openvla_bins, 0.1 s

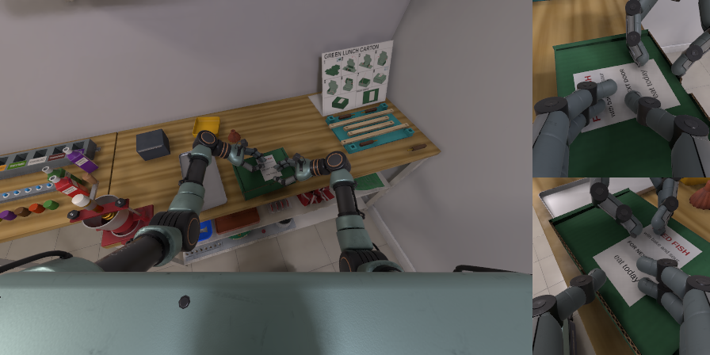R 46 -17 755, -81 11 57, 23 -85 48, 30, tips 0 -24 146, 12 23 147, -12 24 146. L -20 -58 775, 83 26 50, 4 86 -51, 13, tips 0 12 145, 12 -12 146, -12 -23 150. Base. Head 0 58. Camera 729, 0 -52 -85

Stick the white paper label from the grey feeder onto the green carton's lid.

128 128 128 128 128 128 56 128 128 128 128 128 128 128 127 128 132 134 124 128 128 128 18 128 128 128 128 128 128 128 130 127 128 128 128 128 128
